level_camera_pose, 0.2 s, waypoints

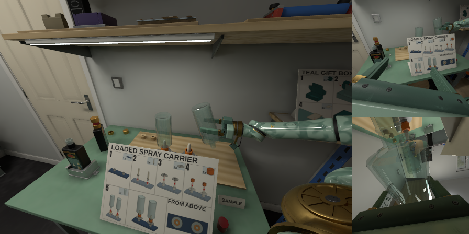R 135 286 471, -94 6 34, -34 -1 -94, 85. L -386 286 43, 40 22 89, 86 25 -45, 110. Base. Head -36 28. Camera 573, 0 46 89, 100 0 0
R534572368406506534466499406085 L404572261540522589586525455110 B500500500 E500500

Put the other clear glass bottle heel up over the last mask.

R525569371407486534466500406076
